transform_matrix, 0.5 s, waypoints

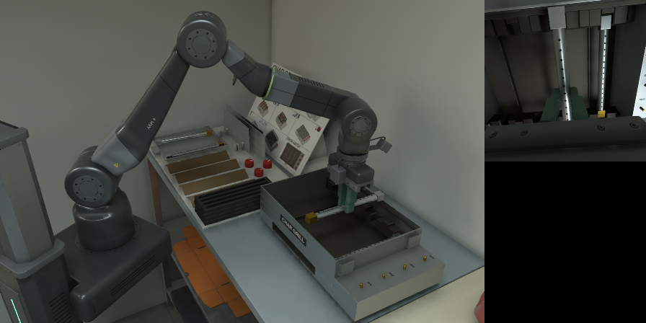R 355 -539 1004, 0 0 -100, -50 -86 0, 16. Base. Camera -492 -814 1603, 72 49 -48, 55 -83 -2
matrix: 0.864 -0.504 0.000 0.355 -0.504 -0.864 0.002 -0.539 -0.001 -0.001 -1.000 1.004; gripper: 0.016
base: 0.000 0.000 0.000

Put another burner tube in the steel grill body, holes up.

matrix: 0.864 -0.504 0.000 0.354 -0.504 -0.864 0.002 -0.539 -0.001 -0.001 -1.000 0.957; gripper: 0.000
